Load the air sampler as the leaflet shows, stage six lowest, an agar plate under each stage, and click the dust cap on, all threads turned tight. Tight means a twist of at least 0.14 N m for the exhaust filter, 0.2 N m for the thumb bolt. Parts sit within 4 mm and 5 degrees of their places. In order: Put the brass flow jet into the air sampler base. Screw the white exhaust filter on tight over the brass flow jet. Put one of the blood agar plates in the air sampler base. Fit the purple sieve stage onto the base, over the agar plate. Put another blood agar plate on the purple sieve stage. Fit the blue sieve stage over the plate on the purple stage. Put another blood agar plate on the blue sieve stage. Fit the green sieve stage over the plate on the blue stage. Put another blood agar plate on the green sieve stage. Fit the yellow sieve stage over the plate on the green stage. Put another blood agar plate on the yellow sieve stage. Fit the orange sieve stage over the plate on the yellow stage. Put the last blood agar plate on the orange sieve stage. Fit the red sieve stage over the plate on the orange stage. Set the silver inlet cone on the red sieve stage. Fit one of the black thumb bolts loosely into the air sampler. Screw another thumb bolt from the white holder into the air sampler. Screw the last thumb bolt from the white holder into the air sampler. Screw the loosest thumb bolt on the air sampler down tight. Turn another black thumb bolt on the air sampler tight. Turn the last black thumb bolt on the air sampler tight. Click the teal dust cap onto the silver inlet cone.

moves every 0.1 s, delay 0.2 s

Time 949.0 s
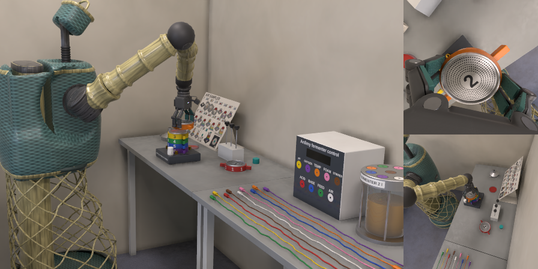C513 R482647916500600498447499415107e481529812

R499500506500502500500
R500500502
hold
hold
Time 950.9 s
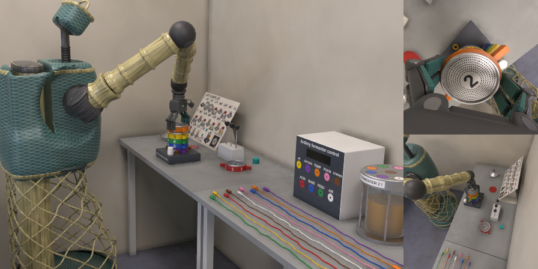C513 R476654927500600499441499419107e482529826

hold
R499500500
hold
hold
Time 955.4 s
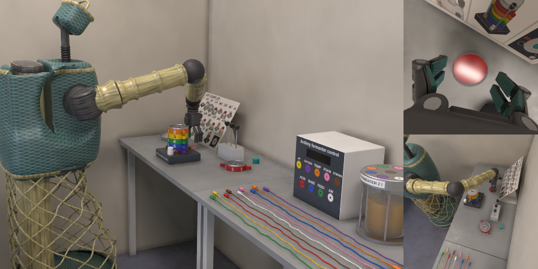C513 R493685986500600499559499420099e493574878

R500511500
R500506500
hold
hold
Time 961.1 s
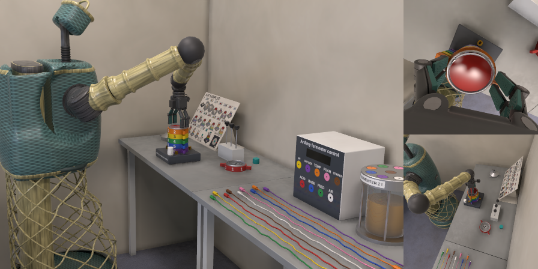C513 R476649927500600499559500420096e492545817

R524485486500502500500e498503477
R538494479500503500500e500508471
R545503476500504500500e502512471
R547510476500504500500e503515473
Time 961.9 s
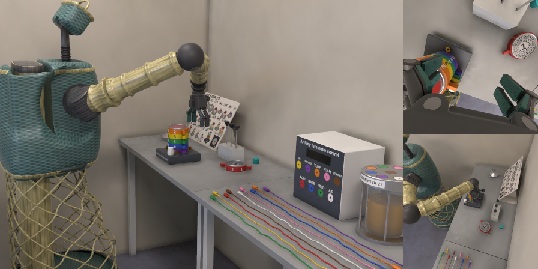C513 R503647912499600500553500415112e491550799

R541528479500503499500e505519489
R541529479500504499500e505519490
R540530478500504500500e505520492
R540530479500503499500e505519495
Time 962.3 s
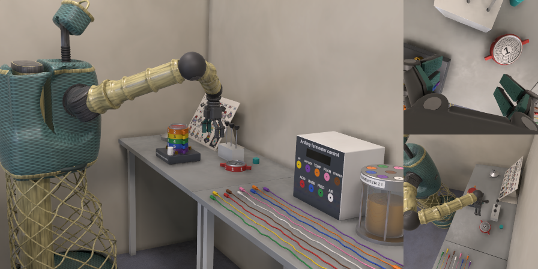C513 R522659901500600499548500412112e493559792

R540530479500503499500e505518496
R536527481500503499500e505517498
R529524485500503499500
R521518489
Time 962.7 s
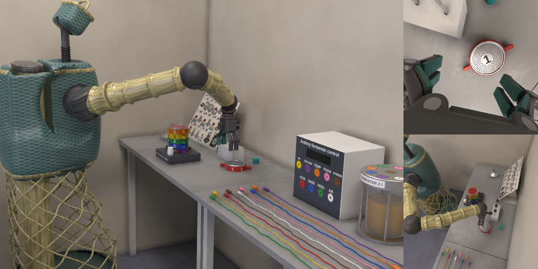C513 R539672891499600499544500410112e496567789

R514511494500501499500
R507506497
hold
hold
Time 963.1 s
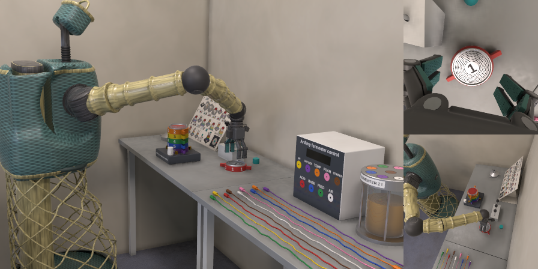C513 R548680887499600499541499409112e497572789

hold
hold
hold
R500508500
R500516500
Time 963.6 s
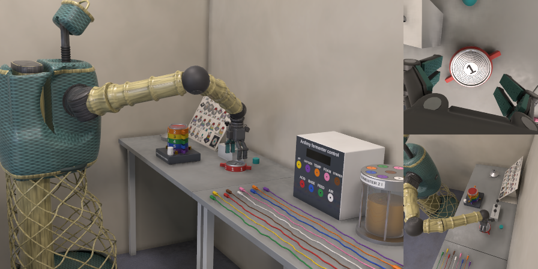C513 R548680887500600499541499409112e497572789

R499519500e503510502
R500517501e503510502
R500515501e503508503
R499513501
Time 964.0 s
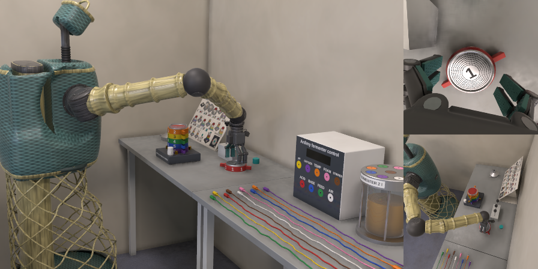C513 R548687887500600499541499409112e498575791

R499511500
R500509500
R500505500
hold
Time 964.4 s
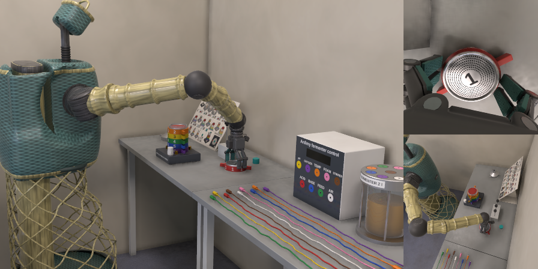C513 R548692886500600499541499409112e499578792

hold
hold
hold
R500499501500500500486
hold
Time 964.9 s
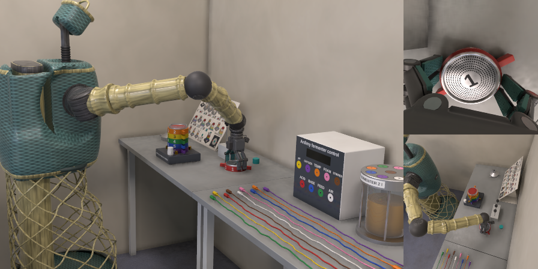C513 R548693886500600499541499409112e499578792

hold
hold
hold
hold
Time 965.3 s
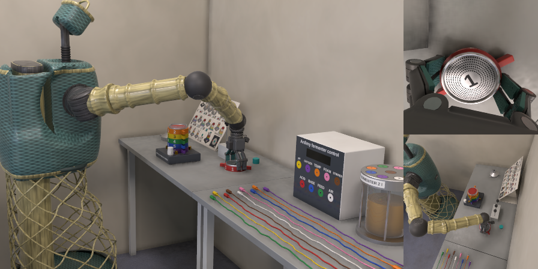C513 R548693887500600499541499409106e499578792

R499490500500500500490
R498479501500501500500
R493465504500503500500e494485493
R486455508500504500500e492481492
R477453512500507500500e492477495
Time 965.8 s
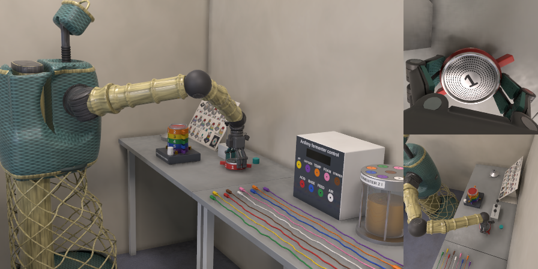C513 R548689887500600499541499409106e499576791

R469457516499510500500e492475499
R464462520499512501500e493476504
R461466522500513501500e494478507
R459468523500514501500e494476509
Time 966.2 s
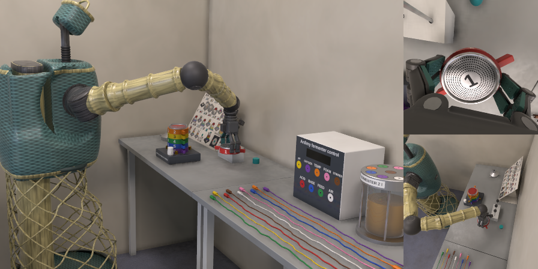C513 R539670892501600499531499405106e495566789

R458468523500514501500e493475511
R458469523500514501500e493476513
R458470524500514500500e493476515
R457473524500514501500e493476518
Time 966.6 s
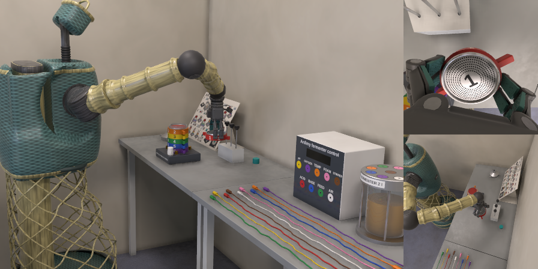C513 R522656901500600499510499401106e492555792

R455478525500515501500e493477521
R453484526500516501500e493477525
R454489526500515501500e493478528
R460494523500513501500e494482526
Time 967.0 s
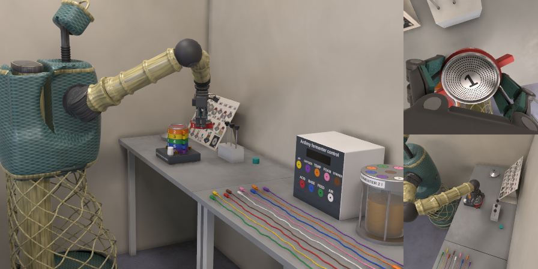C513 R503644912500600499488499401106e489545800

R467497519500511500500e495487522
R477498513500508500500e497491516
R486499507500505501500e498495509
R494499503
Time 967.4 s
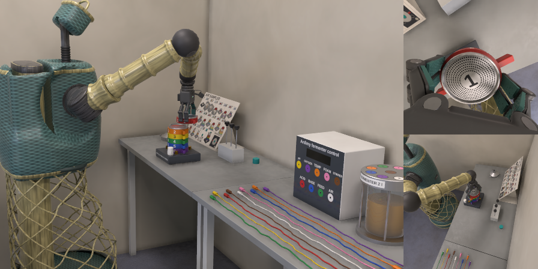C513 R486641922501600499468499405106e486536811

R498500501
hold
hold
hold
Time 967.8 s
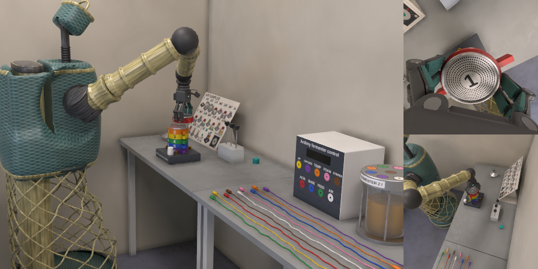C513 R482641924500600499464499407106e485535814

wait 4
R492501503
R485502506
R484505506
R488509504
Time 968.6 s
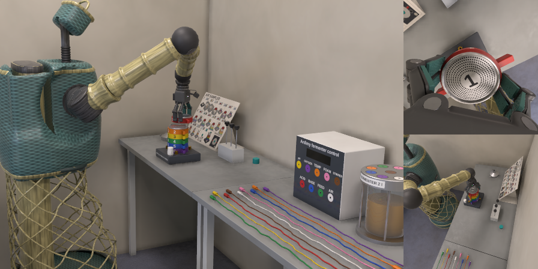C513 R480642925500600499464499407106e485534815

R494511502501500500500e503504505
R498510501e504506503
R500509500e503504503
R499508500e502503503
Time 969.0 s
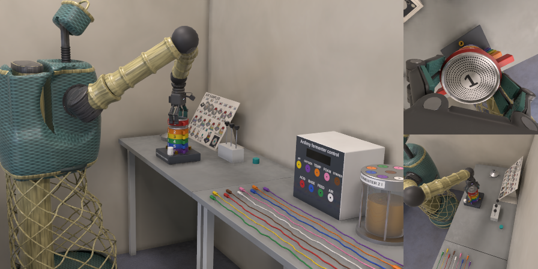C513 R476646926500600499464499407106e485534819

R499507501e502503503
R500506500e502503503
R500504500
hold
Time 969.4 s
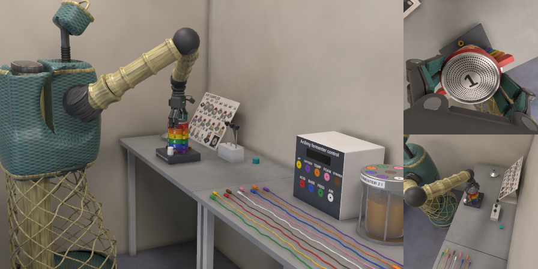C513 R476649927500600499464499407106e486536820

hold
R500500500500500500510
hold
hold
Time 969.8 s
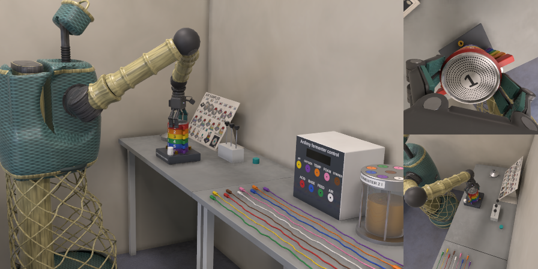C513 R476650927500600500464500407106e487536820

hold
R499495500
R499486500
R499477506500498500460e495493499
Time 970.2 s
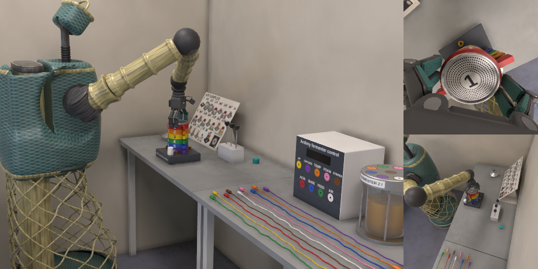C513 R476650926500600499464500407112e487536820

R498471517500495500460e495493507
R496478531499491500460e498496523
R493493545499487500460e503503541
R493504553500484500470e505509551
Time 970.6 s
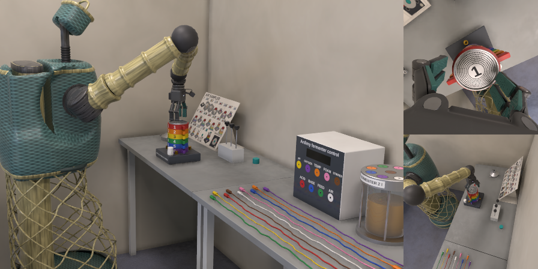C513 R475640931500600500469500405086e485533820

R492507555500484500500e503511553
R492508554501484500500e502514552
R492510554501484500500e501517551
R493514553501484500500e500519551
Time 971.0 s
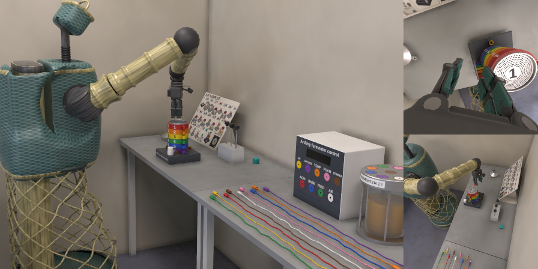C513 R472641954500600498491498400044e486536841

R493516553501484500500e498522550
R493517553501484499500e496523549
R493517552501484499500e494524548
R493517552501484500500e493526547
